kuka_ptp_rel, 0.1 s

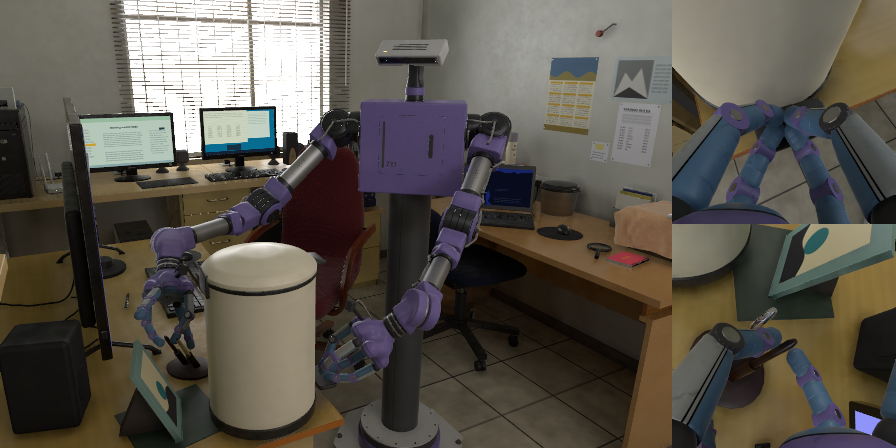R joints 29 36 58 -135 70 -142, 761 -545 115, 65 28 -70, 18 -96 -22, 15, tips 0 -17 179, 146 0 157, 0 18 179, -146 0 157. L joints 43 -15 36 -157 73 -146, 740 -136 68, 21 -79 -58, -56 -58 59, 5, tips 0 13 179, 13 0 179, 0 -12 179, -13 0 179. Camera 1825 105 774, -94 -19 -29, -20 98 1

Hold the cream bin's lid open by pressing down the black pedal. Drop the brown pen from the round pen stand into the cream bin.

R: PTP_REL {A1 0.09, A2 -0.05, A3 -0.15, A4 -0.03, A5 0.00, A6 -0.08}
R: GRIP(5.8)
R: SET_thumb({thumb_x 0.0, thumb_y 4.1, thumb_z 0.2})
R: SET_middle({middle_x 0.0, middle_y -2.3, middle_z 0.2})
L: PTP_REL {A1 0.60, A2 -0.09, A3 -1.45, A4 -0.01, A5 -0.77, A6 -0.01}
L: GRIP(0.0)
L: SET_thumb({thumb_x 0.0, thumb_y -3.3, thumb_z 0.2})
L: SET_index({index_x -3.1, index_y 0.0, index_z 0.3})
L: SET_middle({middle_x 0.0, middle_y 3.4, middle_z 0.4})
L: SET_ring({ring_x 3.2, ring_y 0.0, ring_z 0.3})
